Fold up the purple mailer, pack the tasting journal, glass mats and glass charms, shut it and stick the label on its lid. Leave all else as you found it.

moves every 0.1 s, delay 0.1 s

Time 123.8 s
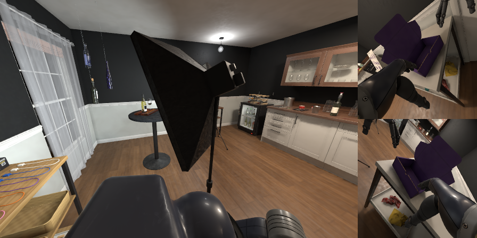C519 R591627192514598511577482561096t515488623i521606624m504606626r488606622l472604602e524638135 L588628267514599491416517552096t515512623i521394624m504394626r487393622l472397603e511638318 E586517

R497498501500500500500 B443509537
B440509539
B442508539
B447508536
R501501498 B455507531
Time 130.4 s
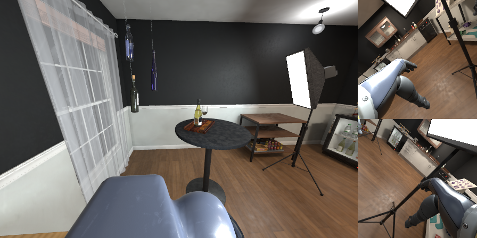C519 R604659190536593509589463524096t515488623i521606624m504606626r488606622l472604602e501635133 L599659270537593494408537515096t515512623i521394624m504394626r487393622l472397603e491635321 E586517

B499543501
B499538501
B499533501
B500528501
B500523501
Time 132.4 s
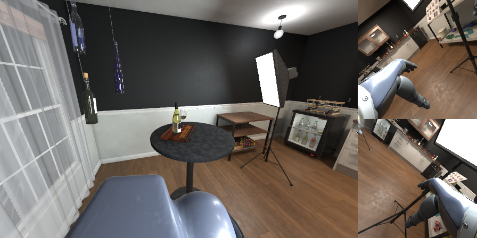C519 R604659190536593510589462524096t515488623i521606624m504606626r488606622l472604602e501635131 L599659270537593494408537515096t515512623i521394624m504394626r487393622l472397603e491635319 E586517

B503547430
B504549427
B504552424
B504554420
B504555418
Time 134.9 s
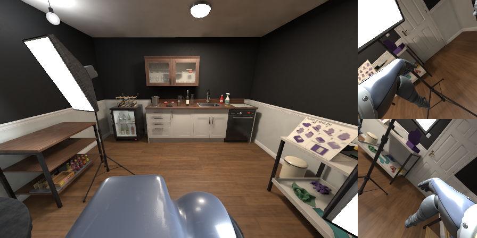C519 R604659190536593509589463524096t515488623i521606624m504606626r488606622l472604602e500635130 L599659270537593494408537515096t515512623i521394624m504394626r487393622l472397603e491635319 E586517

B500504493
B500503498
B500509500
B500517501
B500526501
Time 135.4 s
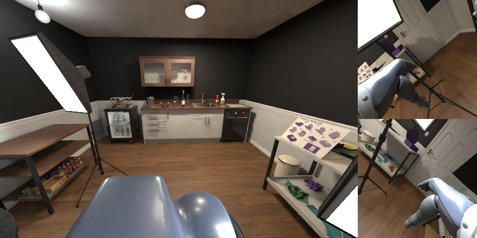C518 R604659191536593510589462524096t515488623i521606624m504606626r488606622l472604602e501635133 L599659271537593495408537515096t515512623i521394624m504394626r487393622l472397603e491635321 E586517

B500534500
B500541500
B500547500
B500553500
B500558500
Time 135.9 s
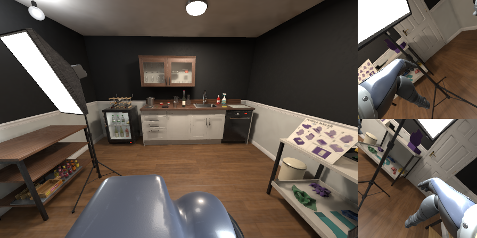C519 R604659190536593510589462524096t515488623i521606624m504606626r488606622l472604602e501635131 L599659270537593494408537515096t515512623i521394624m504394626r487393622l472397603e491635319 E586517

B500562501
B500566501
B500569500
B500570500
B500570500
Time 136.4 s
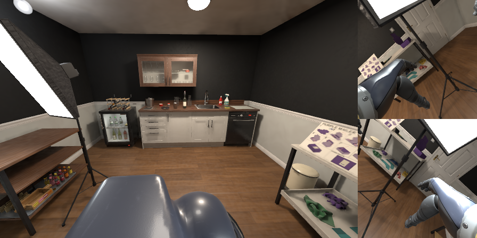C519 R604659190536593509589463524096t515488623i521606624m504606626r488606622l472604602e501635130 L599659270537593494408537515096t515512623i521394624m504394626r487393622l472397603e491635318 E586517

B500569500
B500568500
B500566501
B500563501
B500558500
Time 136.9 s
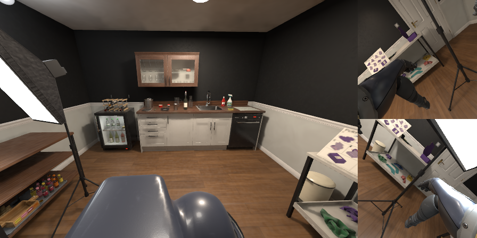C519 R604659190536593509589463524096t515488623i521606624m504606626r488606622l472604602e501635133 L599659270537593494408537515096t515512623i521394624m504394626r487393622l472397603e491635321 E586517

B500553500
B500547500
B500540500
B500533500
B500525500
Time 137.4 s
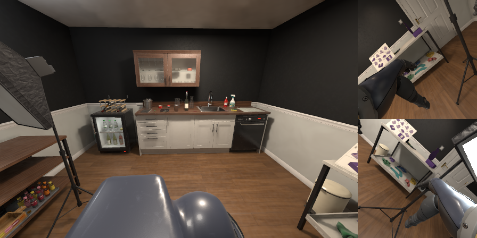C519 R604659189536593509589463524096t515488623i521606624m504606626r488606622l472604602e501635131 L599659270537593494408537514096t515512623i521394624m504394626r487393622l472397603e491635319 E586517

B500517500
B500509500
B500504500
B501504499
B502508498
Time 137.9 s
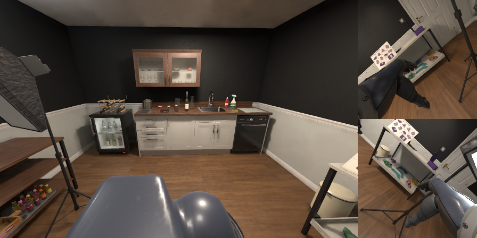C519 R604659190536593509589463524096t515488623i521606624m504606626r488606622l472604602e501635130 L599659270537593494408537515096t515512623i521394624m504394626r487393622l472397603e491635319 E586517

B503513497
B503517496
B504521495
B505526494
B506530493
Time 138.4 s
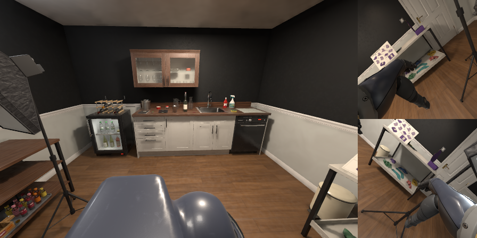C519 R604659190536593510589462524096t515488623i521606624m504606626r488606622l472604602e501635132 L599659270537593494408537515096t515512623i521394624m504394626r487393622l472397603e492635320 E586517

B507533492
B508537492
B509541491
B510545490
B511548489
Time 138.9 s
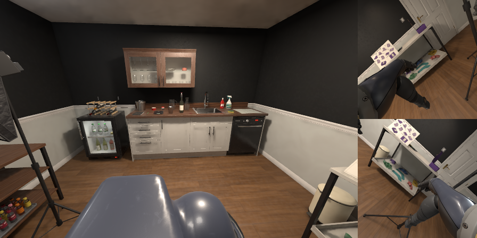C519 R604659190536593510589462524096t515488623i521606624m504606626r488606622l472604602e501635133 L599659270537593494408537515096t515512623i521394624m504394626r487393622l472397603e492635322 E586517

B511551488
B512554487
B512558486
B513560486
B514562486
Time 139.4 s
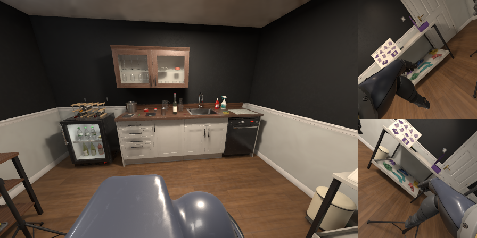C519 R604659190536593510589463524096t515488623i521606624m504606626r488606622l472604602e501635134 L599659270537593494408537515096t515512623i521394624m504394626r487393622l472397603e492635322 E586517

B514564485
B514567484
B515568484
B516569484
B516571484
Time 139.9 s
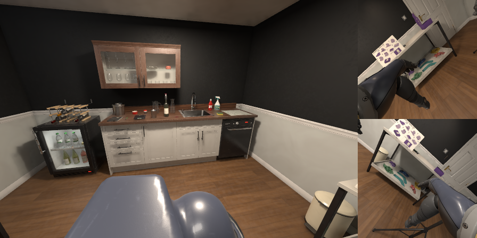C519 R604659190536593509589462524096t515488623i521606624m504606626r488606622l472604602e501635134 L599659270537593494408537515096t515512623i521394624m504394626r487393622l472397603e493635322 E586517

B516572484
B516572483
B516573483
B516573483
B516573483
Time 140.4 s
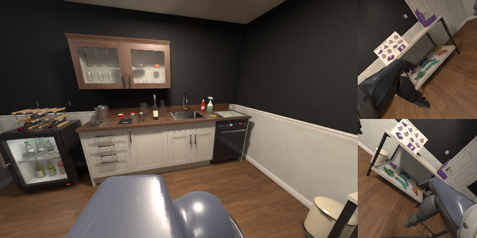C519 R604659190536593510589462524096t515488623i521606624m504606626r488606622l472604602e501635134 L599659270537593494408537515096t515512623i521394624m504394626r487393622l472397603e492635323 E586517

B516573483
B516572483
B516571483
B515570484
B515569484
